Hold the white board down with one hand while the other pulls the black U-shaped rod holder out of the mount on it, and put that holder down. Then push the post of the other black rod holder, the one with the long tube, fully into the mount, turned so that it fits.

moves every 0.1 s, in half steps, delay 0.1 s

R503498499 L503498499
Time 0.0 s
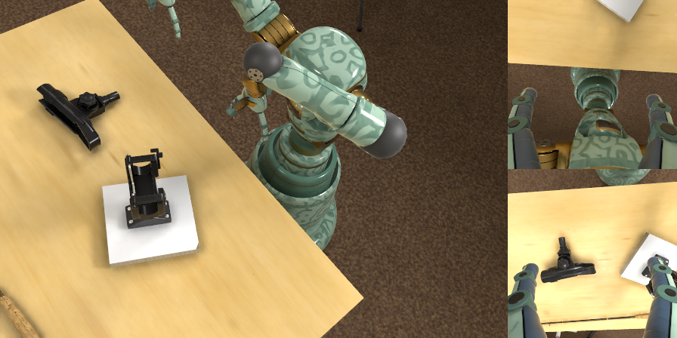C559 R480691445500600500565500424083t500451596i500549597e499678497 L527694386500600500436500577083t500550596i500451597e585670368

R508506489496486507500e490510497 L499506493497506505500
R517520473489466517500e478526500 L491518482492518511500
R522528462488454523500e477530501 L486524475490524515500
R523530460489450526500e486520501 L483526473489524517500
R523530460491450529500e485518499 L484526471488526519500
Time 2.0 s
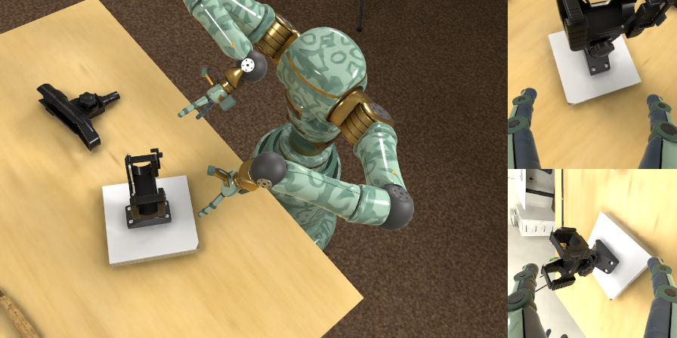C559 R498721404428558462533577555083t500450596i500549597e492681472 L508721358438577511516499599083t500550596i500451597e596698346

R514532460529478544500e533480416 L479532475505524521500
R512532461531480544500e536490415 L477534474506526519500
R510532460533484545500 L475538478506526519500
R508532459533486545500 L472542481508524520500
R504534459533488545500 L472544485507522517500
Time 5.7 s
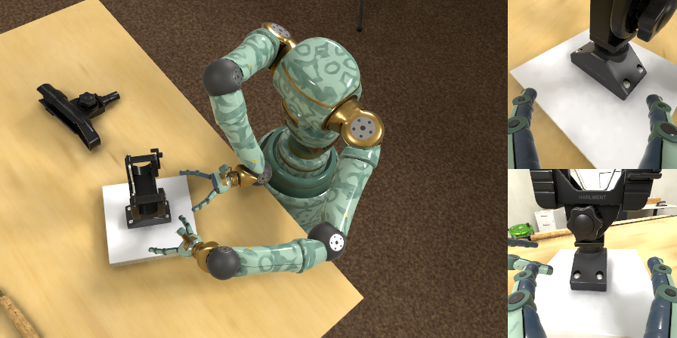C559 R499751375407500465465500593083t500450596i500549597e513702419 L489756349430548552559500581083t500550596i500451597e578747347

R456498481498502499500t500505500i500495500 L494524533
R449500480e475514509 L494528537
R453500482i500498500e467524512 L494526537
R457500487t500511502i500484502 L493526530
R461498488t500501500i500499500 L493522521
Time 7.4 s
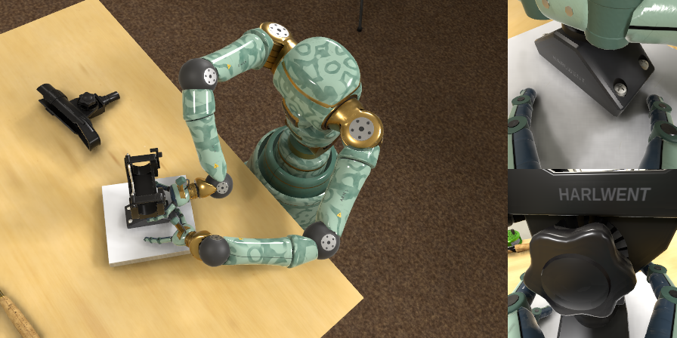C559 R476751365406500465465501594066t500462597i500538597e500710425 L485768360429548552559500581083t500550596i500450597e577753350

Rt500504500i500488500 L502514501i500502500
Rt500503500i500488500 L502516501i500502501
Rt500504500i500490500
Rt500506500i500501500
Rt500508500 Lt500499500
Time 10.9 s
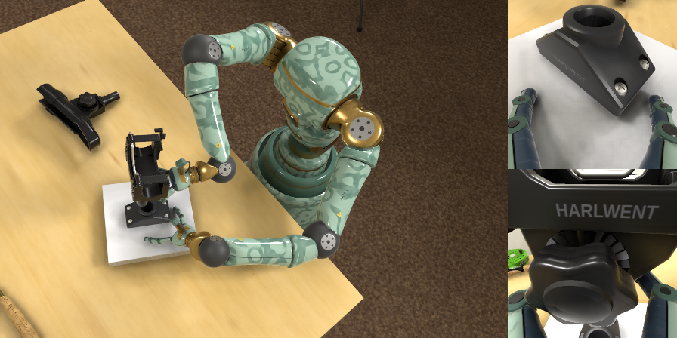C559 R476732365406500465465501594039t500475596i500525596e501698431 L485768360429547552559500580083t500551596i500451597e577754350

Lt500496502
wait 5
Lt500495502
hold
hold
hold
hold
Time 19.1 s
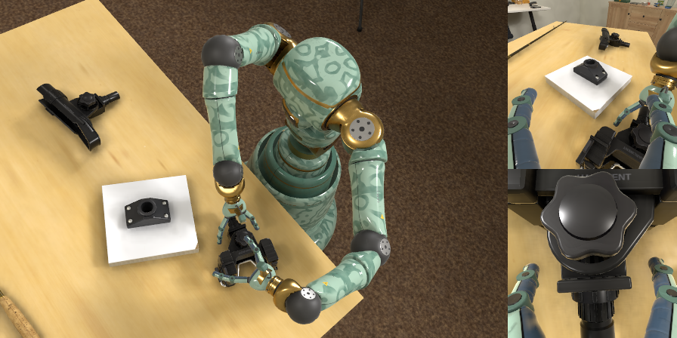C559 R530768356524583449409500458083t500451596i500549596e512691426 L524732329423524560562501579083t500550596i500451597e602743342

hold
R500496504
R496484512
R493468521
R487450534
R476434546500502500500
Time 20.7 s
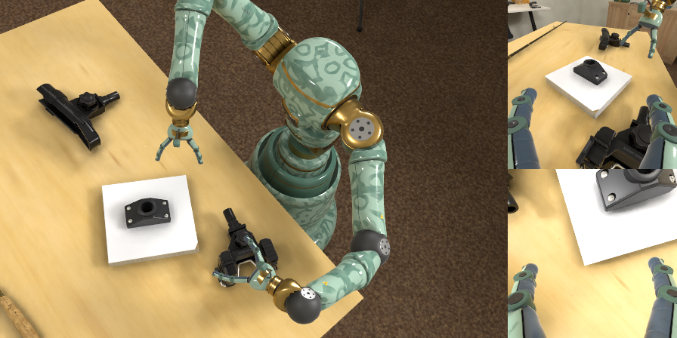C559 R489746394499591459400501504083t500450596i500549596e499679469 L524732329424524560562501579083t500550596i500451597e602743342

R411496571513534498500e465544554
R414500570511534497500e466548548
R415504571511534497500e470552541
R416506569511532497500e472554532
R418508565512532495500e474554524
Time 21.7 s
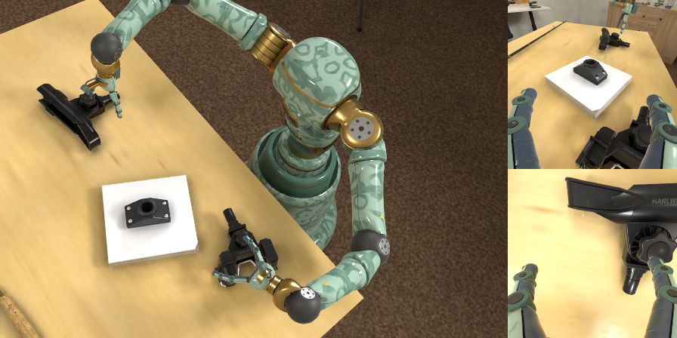C559 R441749431489598485422501563083t500450596i500549596e484705489 L523732329423524560562501579083t500550596i500451597e602743342

R440512550505524494500
R474506523
R497498505
hold
hold
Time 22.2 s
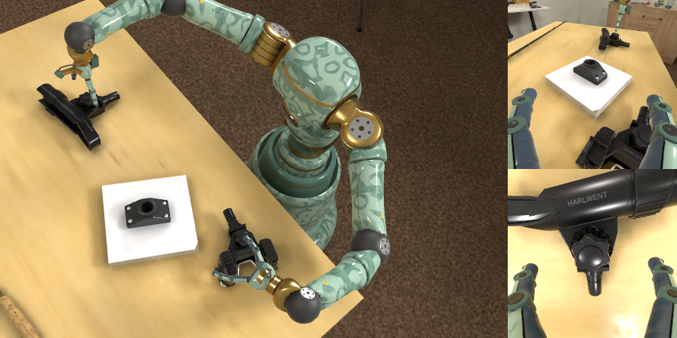C559 R429752441491599491434501575083t500450596i500549596e481711486 L523732329423524560562501579083t500550596i500451597e602742342

hold
R502498501500502500500
R503498499
R504498497
hold
hold
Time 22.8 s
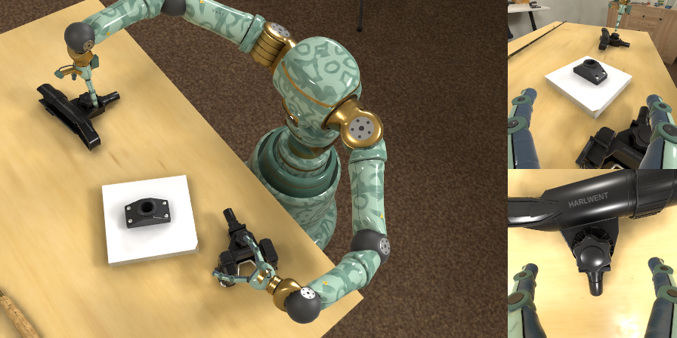C559 R429752441491599491434501575083t500450596i500549596e481710486 L523732329424524560562501579083t500550596i500451597e602742342

hold
R501526498500498500500
R498554495
R497558496
R499550497
R499546497
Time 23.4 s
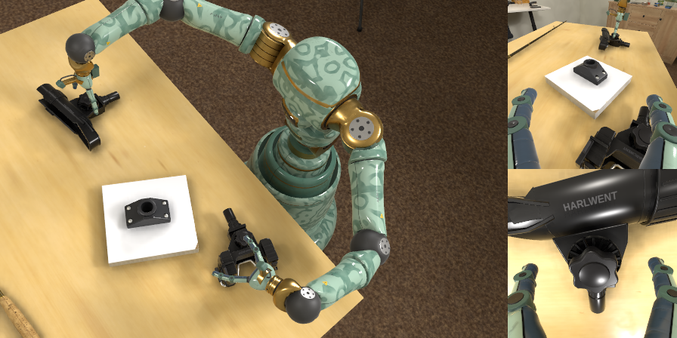C559 R428761440491599491434501575083t500450596i500549596e480714485 L523732329424524560562501579083t500550596i500451597e602743342

R497542496
R498524499
R502506501
hold
hold
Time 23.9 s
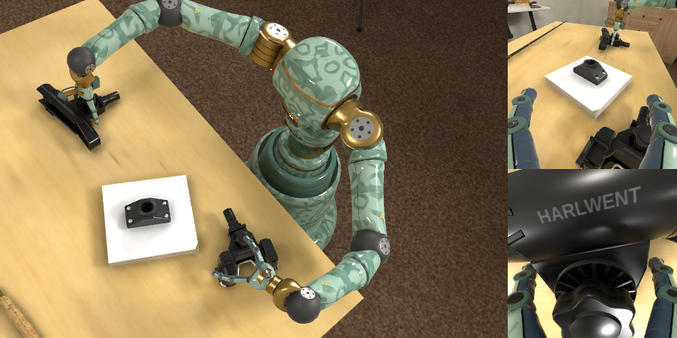C559 R427770439491599491434501575083t500450596i500549596e479718484 L523732329424524560562501579083t500550596i500451597e602742342

R502502501t500504500i500493500
R502504501t500512500i500487500
R502506501t500512500i500488500
R502506501t500511500i500489500
Rt500507500i500488500
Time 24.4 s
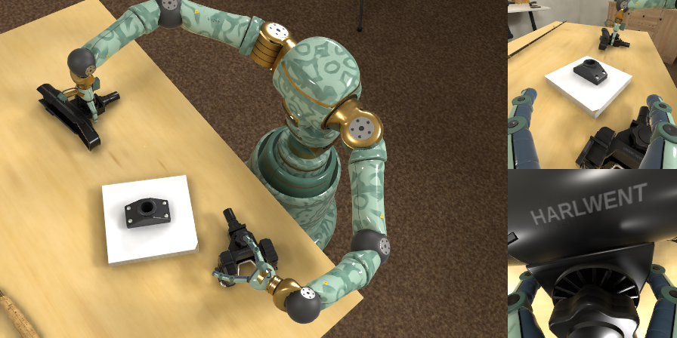C559 R427771439491599491434501575065t500462597i500537597e479718484 L523732329424524560562501579083t500550596i500451597e602742342

Rt500506500i500488500
Rt500505500i500488500
Rt500505500i500495500
Rt500502500i500490499
Rt500519498i500468489
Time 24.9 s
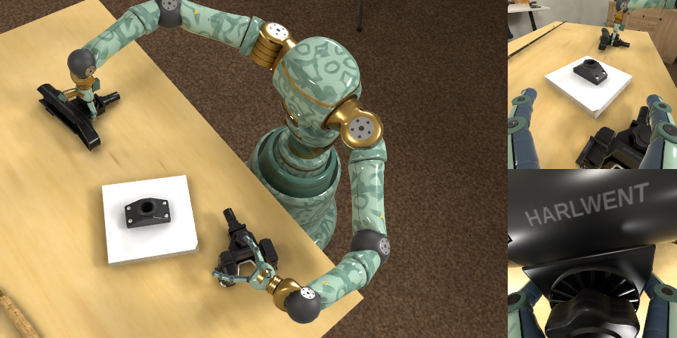C559 R427772439491599491434501575049t500468597i500528597e479718484 L523732329424524560562501579083t500550596i500451597e602743342

Rt500533489i500454471
Rt500537485i500452464
Rt500533487i500453464
Rt500529489i500453465
hold
hold
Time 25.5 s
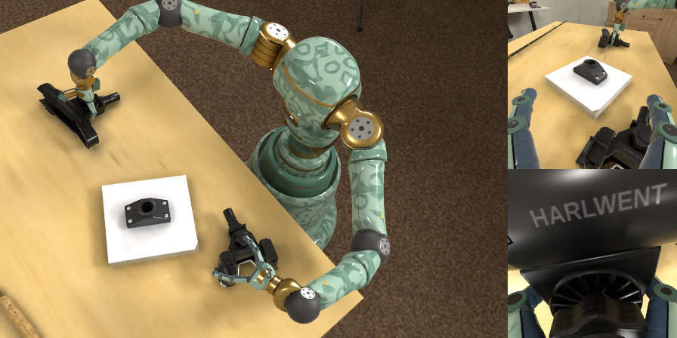C559 R427772439491599492434500575040t500474595i500525596e479718484 L523732329424524560562501579083t500550596i500451597e602742342

hold
hold
R504498502
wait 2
R504472502
R505444498497500501500
R514428487495504506500
R523422474489508512500
R531422458483510520500
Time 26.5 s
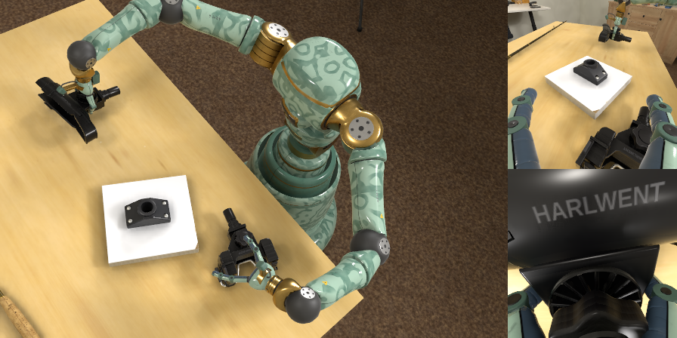C559 R428762438489599490434500576040t500474595i500525596e480715485 L523732329424524560562501579083t500550596i500451597e602742342

R541426445477514526500e512466515
R544428437476516528500
R547428437477516531500
R547432437477516531500
R544438437477516531500
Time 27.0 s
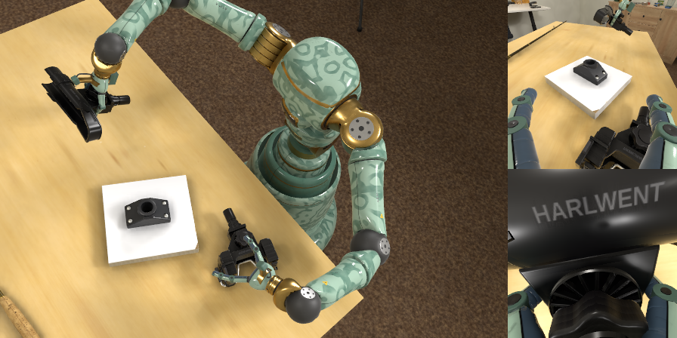C559 R438742422464590474445501583040t500474595i500525596e484706490 L523732329424524560562501579083t500550596i500451597e602743342

R544446437479516532500
R545454436479516532500
R545464436479516532500e507466452
R544472437481516533500
R545480436481516533500
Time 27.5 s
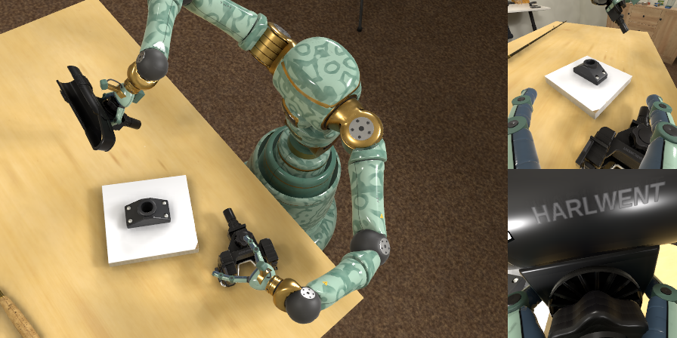C559 R450729404435568465457504590040t500474595i500525596e486698482 L523732329424524560562501579083t500550596i500451597e602743342

R545488436481514533500
R545494436482514534500
R544498437484516535500
R543500436484514535500
R543504436484514535500e531506394
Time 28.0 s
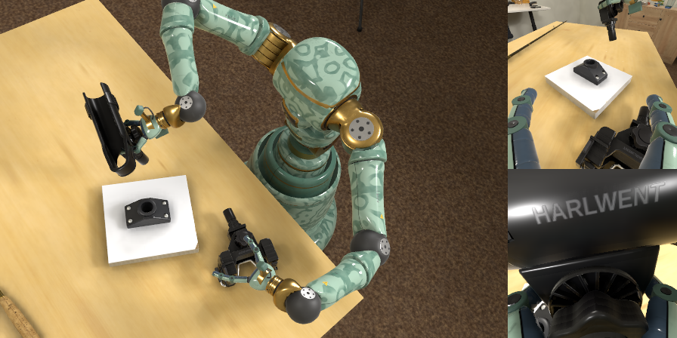C559 R462726386413538467468508594040t500474595i500525596e489693461 L524732329423524560562501579083t500550596i500451597e602743342

R541510440485514533500
R538514445488512532500
R530520455490510527500
R525522466492508520500
R515512481496504512500
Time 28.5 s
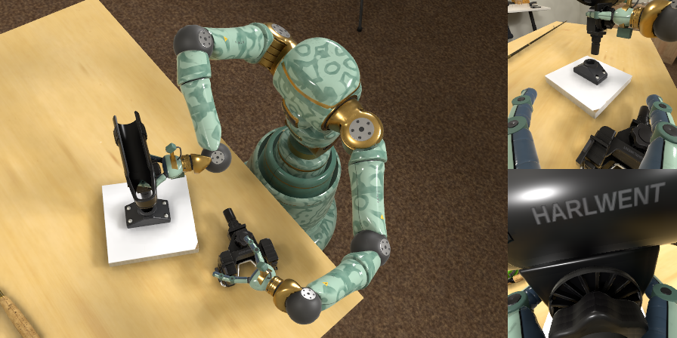C559 R472729370403506475476512596040t500474595i500525596e497698436 L524732329423524560562500579083t500550596i500451597e602743342

R505502496
hold
R500498504
hold
hold
R500498504
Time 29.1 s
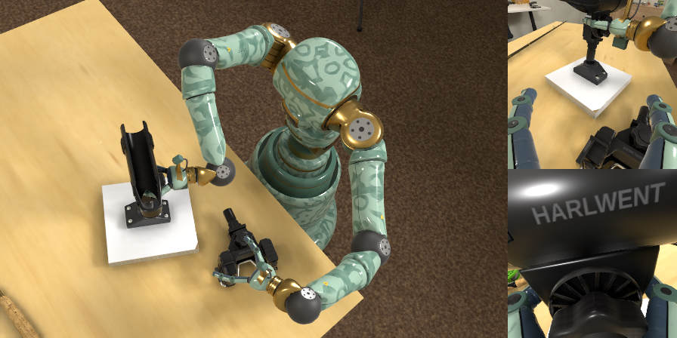C559 R474731367403501477477512597040t500474595i500525596e500701431 L524732329423524560562501579083t500550596i500451597e602743342

R497498505
hold
R500496504
hold
hold
R502502501502500501500
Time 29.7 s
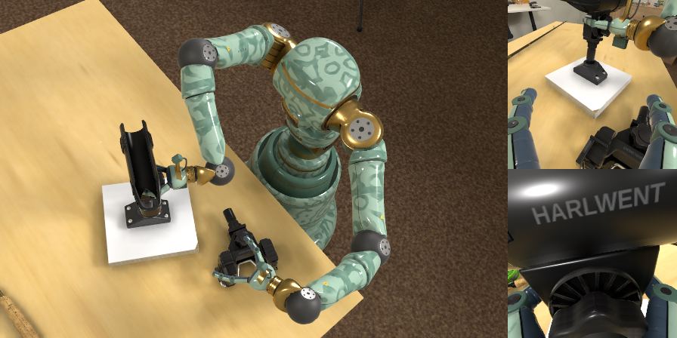C559 R474731367403501477477512597040t500474595i500525596e499701431 L524732329423524560562501579083t500550596i500451597e602743342

R503512499505500503500
R502514501507500504500
R499508502
R501502503
R500502504502500501500
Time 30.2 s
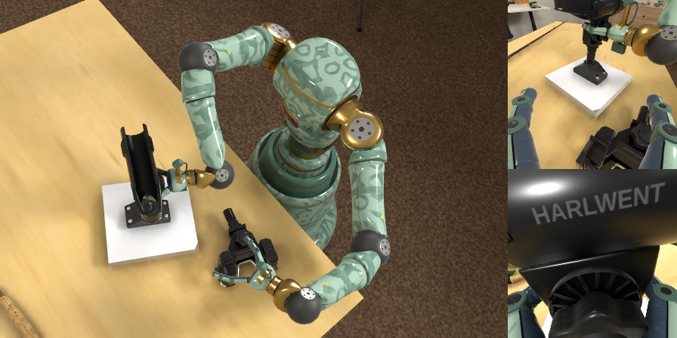C559 R474734367403499477477508597040t500474595i500525596e500702430 L524732329423524560562501579083t500550596i500451597e602743342

hold
R500500504502500501500
R502500505504500500500
R500500504
R500500504504500502500
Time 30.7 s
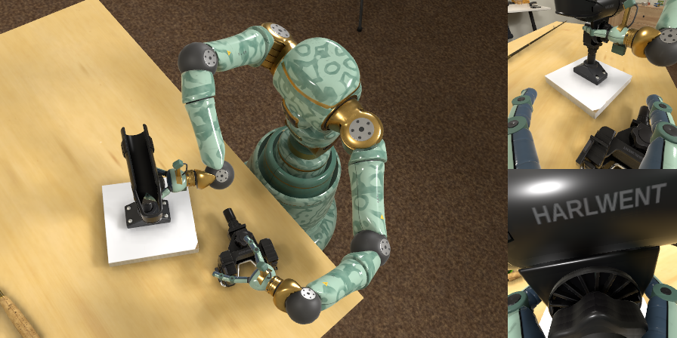C559 R474734367403499477477505597040t500474595i500524596e500702430 L524732329423524560562501579083t500550596i500451597e602743342

R500502504504500502500
R502500501504500500500
R502500496509500500500
R503500495510500503500
R503500495508500502500
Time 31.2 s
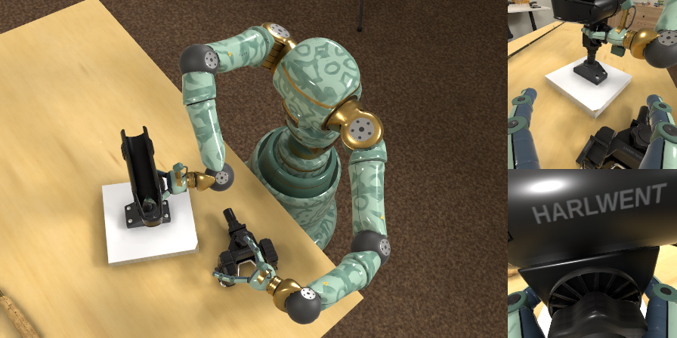C559 R474735366403499477477500597040t500474595i500524596e500703429 L524732329423524560562501579083t500550596i500451597e602743342

R503500495506500501500
R502502496504500500500
hold
hold
hold
R502506501500508500500
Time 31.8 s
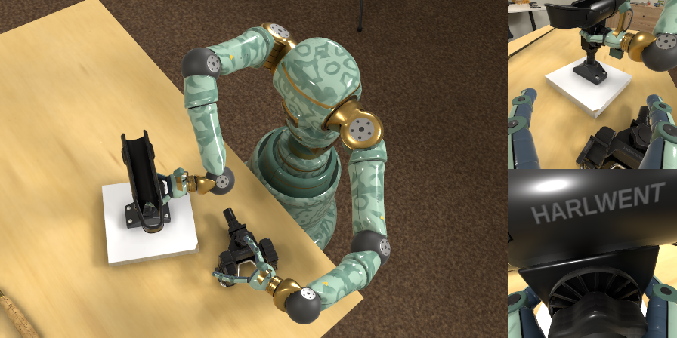C559 R474736365403499477477496597040t500474595i500524596e502703427 L524732329424524560562501579083t500550596i500451597e602743342

R502516501502514501500
R502518501502512501500
R501516503
R500518504
R501518503
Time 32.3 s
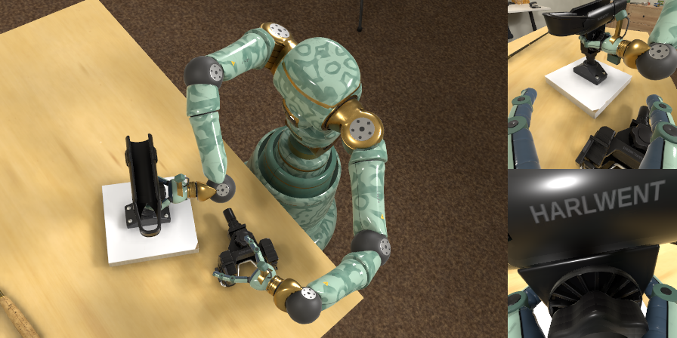C559 R474739365401499484484495599040t500474595i500524596e503707424 L524732329423524560562501579083t500550596i500451597e602743342

R501522503
R499526502
R499528502t500531488i500455466
R501528503
R501528503
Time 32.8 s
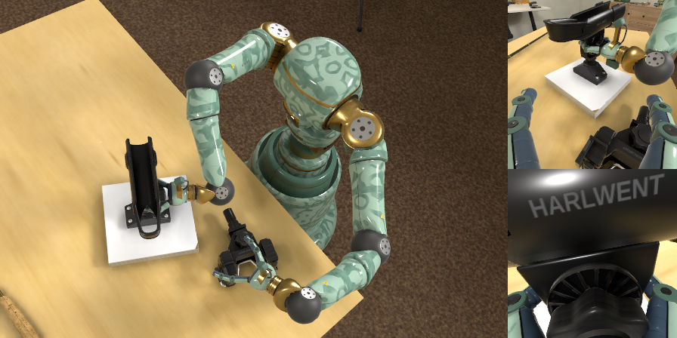C559 R474743365401499485485496599040t500474595i500524596e503709423 L524732329424524560562501579083t500550596i500451597e602743342

R501526503
R503522504
R503516504
hold
hold
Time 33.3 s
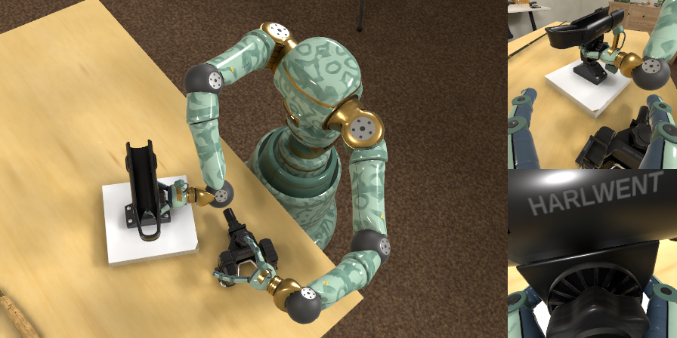C559 R474745365401498485485496599040t500474595i500524596e503711423 L524732329423524560562501579083t500550596i500451597e601743342

hold
R501504503
R501498503
R501494503
R500490504
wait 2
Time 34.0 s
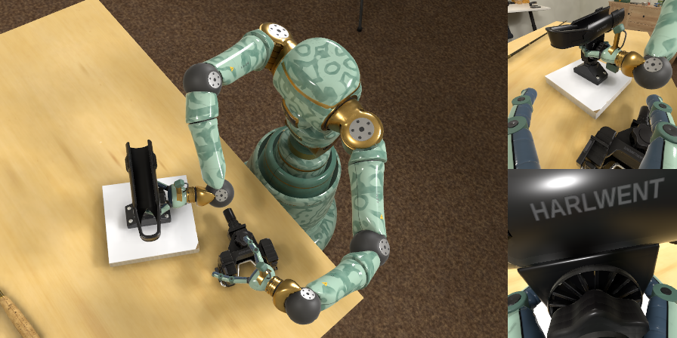C559 R474745364401499484484495599039t500474595i500524596e503710423 L523732329423524560562500579083t500550596i500451597e602743342

hold
hold
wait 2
R503496504t500525493i500461479
R503498504t500509499i500484497
R504498502t500499500i500501500
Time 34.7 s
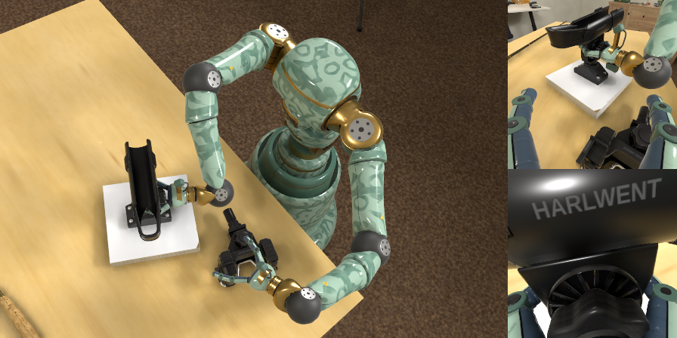C559 R474745365401499484484495599040t500474595i500524596e503710423 L524732329423524560562501579083t500550596i500451597e602743342

R504498502t500497500i500503500
R512498504t500496500i500504500
R521500507t500485500i500516500
R532500508t500476499i500527499
R540500510i500522499
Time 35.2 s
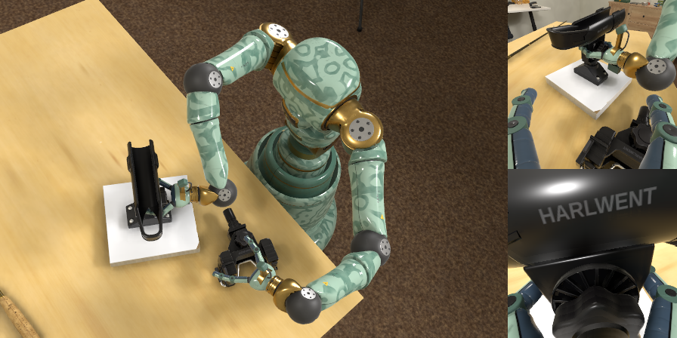C559 R477745365401499484484495599055t500466595i500531596e504710423 L524732329423524560562501579083t500550596i500451597e602743342

R559498513500500500500t500492500i500510499
R576494515t500502501i500499500
R585492515e536488478
R578492514e546480477
R549494510e535484485
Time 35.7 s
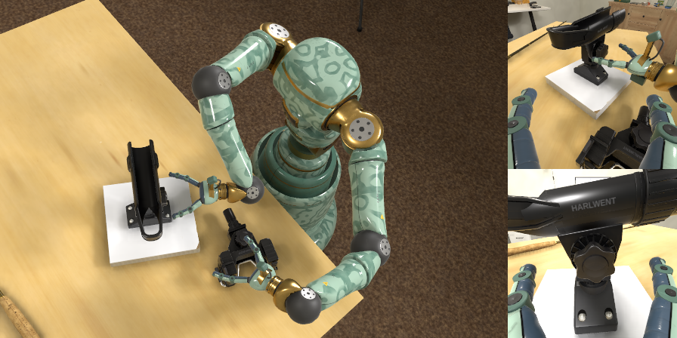C559 R494744368401499484484495599083t500450596i500550596e509708419 L524732329424524560562501579083t500550596i500451597e602743342

hold
hold
hold
R501498503
hold
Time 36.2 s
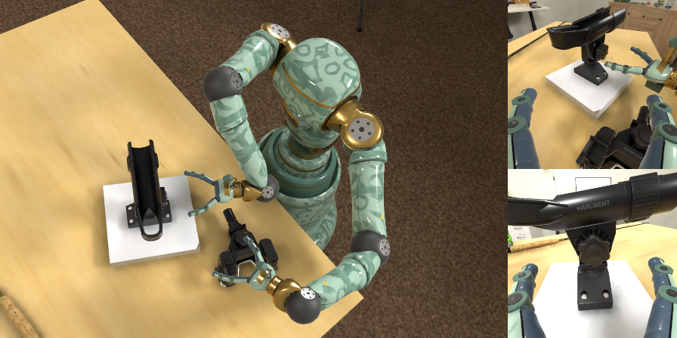C559 R500743369401499484484495599083t500450596i500550596e514705417 L524732329424524560562501579083t500550596i500451597e602743342

hold
hold
hold
hold
hold
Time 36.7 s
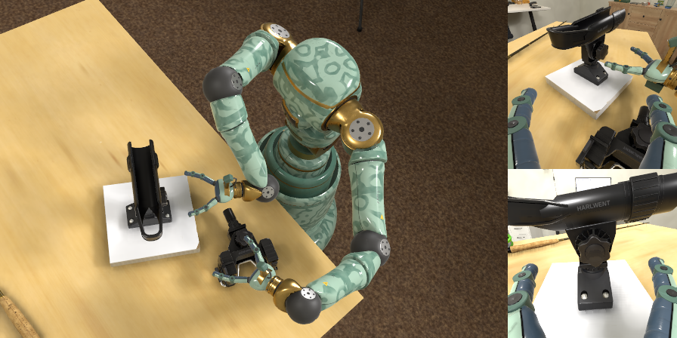C559 R500743369401499484484495599083t500450596i500550596e514705417 L524732329423524560562501579083t500550596i500451597e602743342

hold
hold
hold
hold
hold
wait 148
done
